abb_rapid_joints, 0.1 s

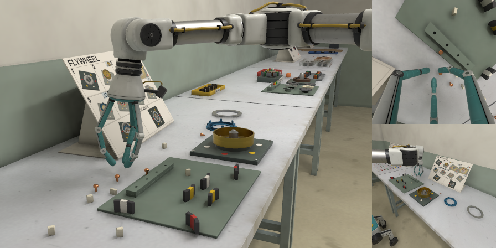R joints 98 34 -92 90 93 -80 -45, 693 -114 35, 5 15 -99, -18 97 13, 25, tips 0 -19 200, 17 9 200, -17 9 200. Torso joints 257. Base. Camera 207 598 356, 39 -88 -26, -91 -41 0
MoveAbsJ [97.5,34.1,-92.1,89.8,92.6,-79.8,-44.6], vmax, fine, tool0;
g_MoveTo 25.4;
Set_thumb [0.0,-19.1,200.0];
Set_index [16.8,9.4,199.5];
Set_middle [-16.5,9.4,199.9];
Set_torso [256.6];
Set_base [0.0,0.0,0.0];

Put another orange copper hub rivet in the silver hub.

MoveAbsJ [96.7,31.5,-91.8,88.8,91.9,-79.1,-44.1], vmax, fine, tool0;
Set_thumb [0.0,-19.1,199.9];
Set_index [16.9,9.3,199.5];
Set_middle [-16.6,9.5,199.8];
Set_base [0.0,-0.1,0.0];
